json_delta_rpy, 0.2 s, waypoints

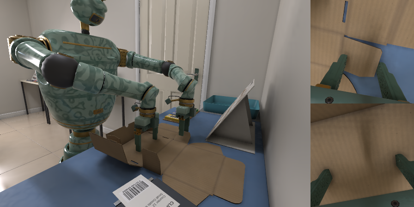R 486 -4 15, 0 0 -100, -4 100 0, 109. L 583 148 37, 2 -6 -100, -4 100 -6, 52. Base. Camera 840 -467 328, -55 80 -24, 82 57 2

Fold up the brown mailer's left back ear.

{"right": {"position": {"x": -0.4, "y": -0.8, "z": -12.2}, "rotation": {"roll": -0.4, "pitch": 0.2, "yaw": 0.1}, "grip": 1.00}, "left": {"position": {"x": 0.0, "y": -16.3, "z": 15.5}, "rotation": {"roll": -1.0, "pitch": 0.3, "yaw": -0.2}, "grip": 0.46}, "base": {"forward": 0.0, "left": -0.1, "turn_left": 0.0}}
